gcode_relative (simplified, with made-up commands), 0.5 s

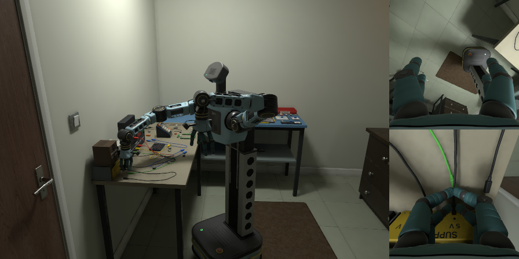R 625 -203 836, 4 -3 -100, 58 81 0, 0, tips 19 -5 128, 19 4 129, -19 9 130, -19 -11 130. L 410 368 1136, 0 0 -100, -1 -100 0, 112, tips 19 66 131, 19 -66 131, -19 -66 131, -19 66 131. Base. Camera 977 1369 1600, -44 -84 -31, -88 47 -1

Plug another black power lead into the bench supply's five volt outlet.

T1 G91 G1 X7.3 Y-4.9 Z0.1 A0.0 B-0.2 C0.0 S0.0
